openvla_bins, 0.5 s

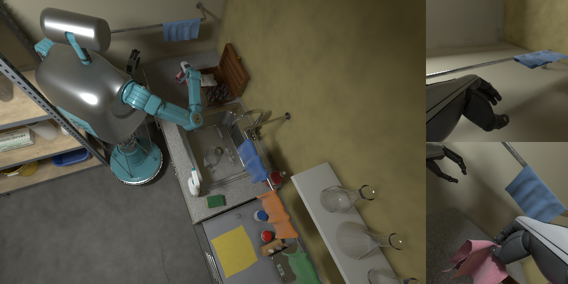R -199 -468 1402, -25 7 97, -24 -97 1, 0, tips 15 45 122, 20 58 126, 3 54 125. L -488 -565 1366, 24 -82 52, -18 49 86, 33, tips 15 -23 124, 21 -71 125, 4 -71 125. Base. Camera 1278, 15 -39 -91

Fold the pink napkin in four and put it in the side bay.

128 128 127 128 128 128 0 128 128 128 128 128 128 128 128 128 128 128 127 128 128 128 87 128 128 128 128 128 128 128 128 128 128 128 128
